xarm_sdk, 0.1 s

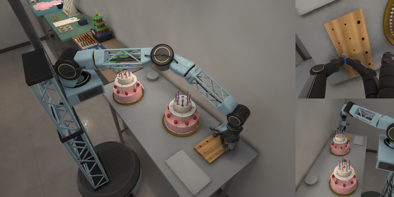R 650 -648 87, 3 8 -100, 34 94 8, 2, tips 0 -13 175, 30 116 164, 0 13 178, -30 119 161. Camera 21 -992 1075, 32 65 -69, 86 -50 -8
arm.set_servo_cartesian([650.4, -648.4, 87.0, 175.3, -0.1, 160.2])
arm.set_gripper_position(12)
arm.move_thumb(0.0, -12.9, 175.4)
arm.move_index(30.3, 116.0, 164.4)
arm.move_middle(0.0, 12.5, 177.5)
arm.move_ring(-30.3, 119.2, 161.3)

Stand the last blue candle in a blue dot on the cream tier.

arm.set_servo_cartesian([649.3, -646.8, 104.7, 175.3, -0.1, 160.2])
arm.set_gripper_position(0)
arm.move_thumb(0.0, -5.5, 172.2)
arm.move_index(30.3, 111.0, 168.4)
arm.move_middle(0.0, 0.9, 172.2)
arm.move_ring(-30.3, 111.2, 167.3)
